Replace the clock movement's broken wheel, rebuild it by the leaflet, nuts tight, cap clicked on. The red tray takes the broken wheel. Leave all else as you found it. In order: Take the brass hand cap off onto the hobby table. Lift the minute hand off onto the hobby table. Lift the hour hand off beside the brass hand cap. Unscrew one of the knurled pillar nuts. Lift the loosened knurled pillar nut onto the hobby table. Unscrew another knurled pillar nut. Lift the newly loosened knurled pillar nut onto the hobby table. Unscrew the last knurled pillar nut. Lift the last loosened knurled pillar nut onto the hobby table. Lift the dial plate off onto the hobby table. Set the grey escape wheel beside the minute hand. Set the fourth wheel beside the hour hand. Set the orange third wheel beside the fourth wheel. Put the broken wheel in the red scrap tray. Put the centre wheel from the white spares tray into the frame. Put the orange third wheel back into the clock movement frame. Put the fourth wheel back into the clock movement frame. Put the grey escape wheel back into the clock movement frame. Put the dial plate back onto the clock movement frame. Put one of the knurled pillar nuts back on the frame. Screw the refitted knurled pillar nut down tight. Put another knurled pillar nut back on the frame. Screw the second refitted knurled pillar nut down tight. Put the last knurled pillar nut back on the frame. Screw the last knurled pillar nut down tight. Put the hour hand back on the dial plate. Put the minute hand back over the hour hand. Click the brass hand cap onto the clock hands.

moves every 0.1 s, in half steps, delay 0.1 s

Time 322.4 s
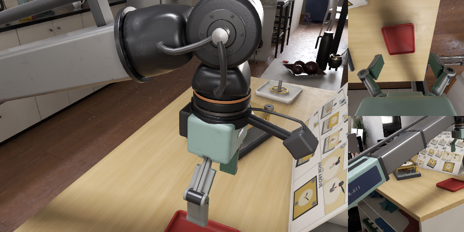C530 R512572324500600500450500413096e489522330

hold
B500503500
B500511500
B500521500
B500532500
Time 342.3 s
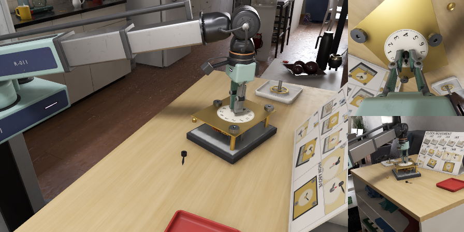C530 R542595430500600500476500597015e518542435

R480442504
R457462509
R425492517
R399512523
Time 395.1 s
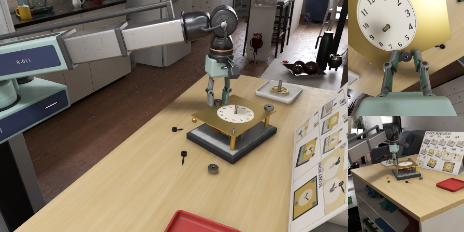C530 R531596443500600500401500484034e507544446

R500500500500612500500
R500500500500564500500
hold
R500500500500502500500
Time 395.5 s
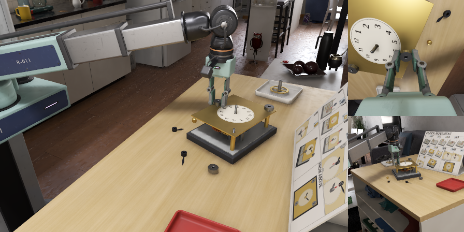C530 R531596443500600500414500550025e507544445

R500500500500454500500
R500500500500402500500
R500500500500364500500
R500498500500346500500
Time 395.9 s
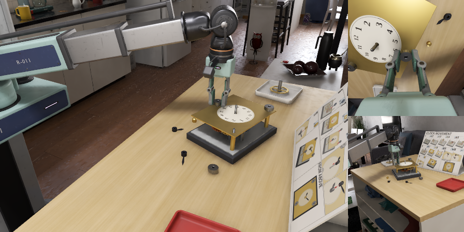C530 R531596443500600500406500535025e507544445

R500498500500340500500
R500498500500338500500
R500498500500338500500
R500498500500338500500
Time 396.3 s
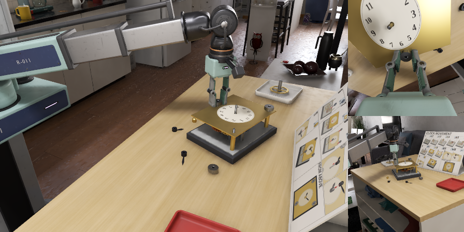C530 R531596443500600500413500451025e507544446

R500498500500338500500
R500498500500338500500
R500498500500338500500
R500496500500336500500
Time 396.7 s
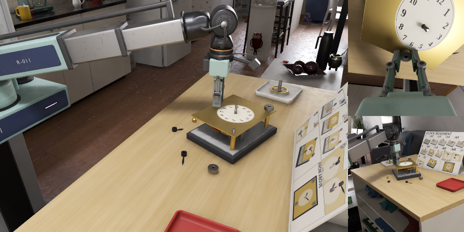C530 R531596443500600500472500404025e507544446

R500496500500336500500
R500496500500336500500
R500496500500338500500
R500496500500338500500
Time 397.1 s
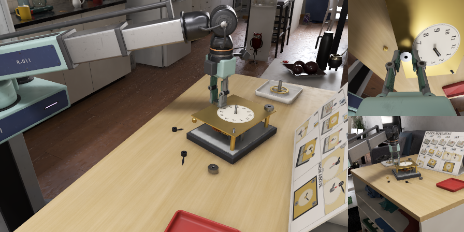C530 R531596443500600500558500419025e507544446

R500496500500338500500
R500496500500336500500
R500496500500336500500
R500496500500338500500
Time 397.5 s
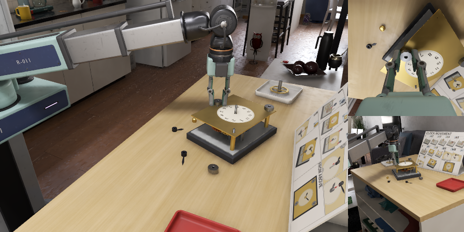C530 R531596443500600500600500506025e506544446

R500498500500338500500
R500500500500346500500
R500500500500386500500
R500500500
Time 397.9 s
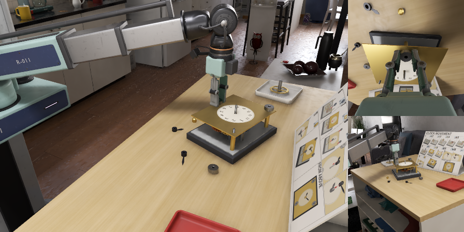C530 R531595443500600500567500575025e507543445

hold
hold
hold
hold
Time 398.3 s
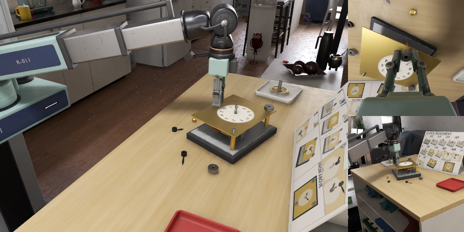C530 R531595443500600500534500594025e507543445

R500484500
R499468503500502500500
R501456511500520500500
R503458523500542500500
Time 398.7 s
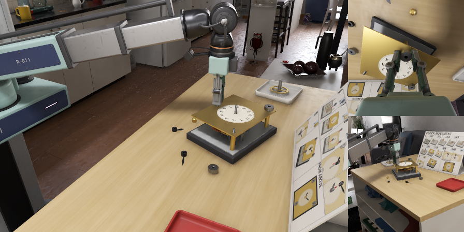C530 R531594443500600500534500594025e507542445

R507474542500578500500
R510494556500606500500
R511506567500626500500
R514512572500634500500
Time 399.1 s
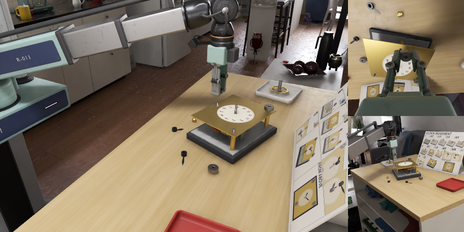C530 R532589448500600500564500577025e508537450

R512514573500638500500
R512514573500640500500
R513516570501640502500
R512520569502640499500
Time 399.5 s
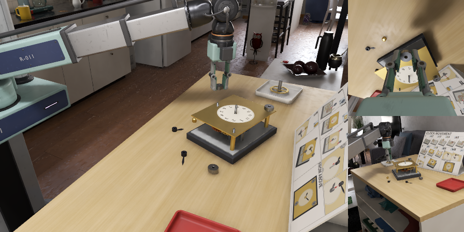C530 R534591460500600500599500513025e510539460

R513528561502640499500
R508536553500640500500
R507546539500640500500
R504556529500638500500
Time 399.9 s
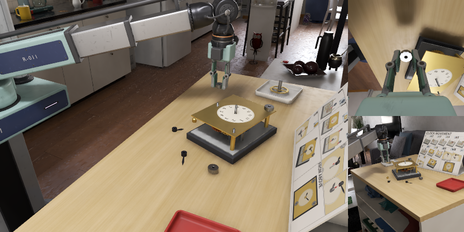C530 R536595470500600500580500440025e511543469

R503568519500624500500
R502574512502606499500
R501580506502572499500
R499578503
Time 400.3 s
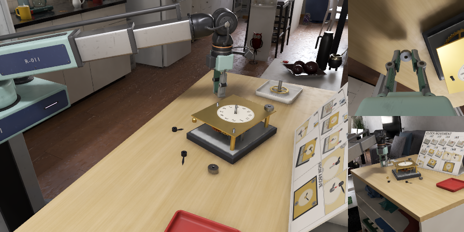C530 R537605474500600500522500402025e512551473

R500564500
R500544500
R500524500
hold
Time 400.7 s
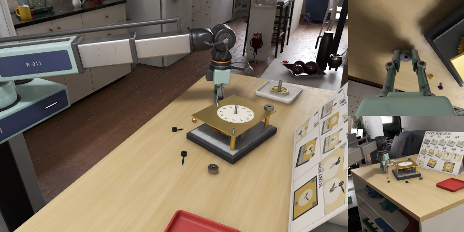C530 R537616474500600500505500400025e512561473

hold
hold
R500500500498500501517
hold
hold
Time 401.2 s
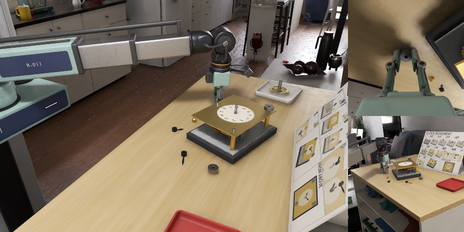C530 R537617474500600500505500400025e512562473

hold
hold
hold
hold
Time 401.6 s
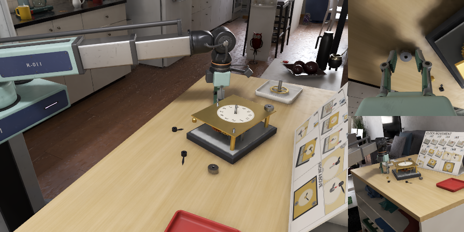C530 R537617474500600500505500400042e512562473

hold
R500484500
R500464500
R500430500
R499404498
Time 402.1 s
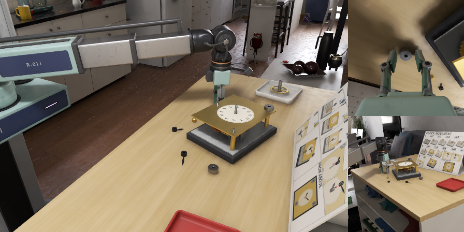C530 R537615474500600500505500400042e512560473

R503394496
R505402493500506500500
R515426481500538500500
R524452469500574500500
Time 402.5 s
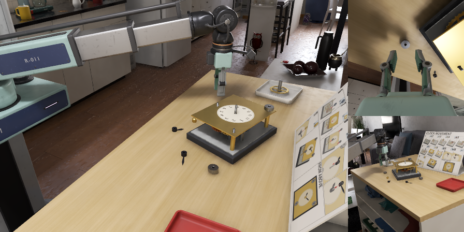C530 R537599474500600500505500400042e512547473

R532472458500604500500
R539484450500620500500
R541490446500626500500
R544492442500630500500
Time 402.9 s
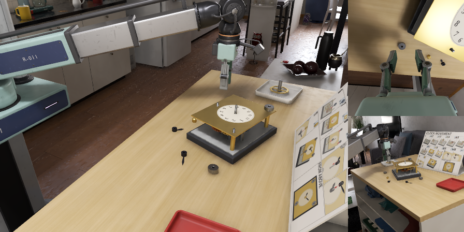C530 R541593468500600500458500409042e517541468

R544492442500630500500
R544492442500632500500
R544492442500632500500
R545494444499632498500
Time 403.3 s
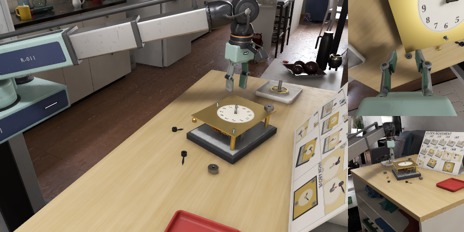C530 R548592458499600500409500459042e524540459

R544494442499630498500
R544494442499630498500
R544494442500630500500
R544496442500632500500
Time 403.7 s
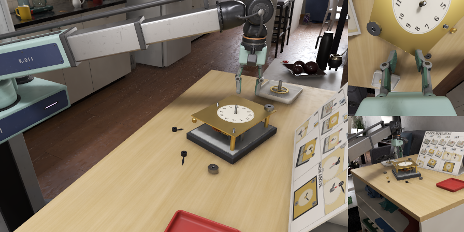C530 R555591449500600500405500530042e531539451

R544496442500632500500
R543496445500630500500
R540496449500616500500
R534498457500598500500
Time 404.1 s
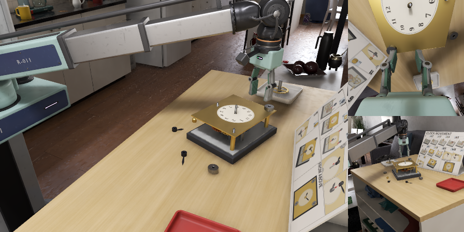C530 R562590440500600500449500586042e538538443

R522498472500566500500
hold
R503500494
hold
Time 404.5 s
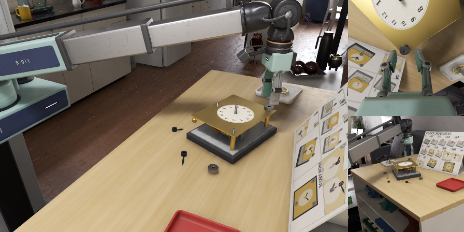C530 R567590435500600501490499600042e542537438

hold
hold
R500510500
R501520497
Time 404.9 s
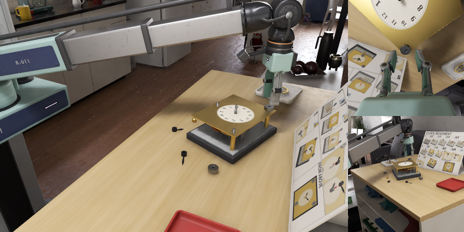C530 R567590434500600500492499600042e542537437

R501530497
R501534497
R499530498
R500524500
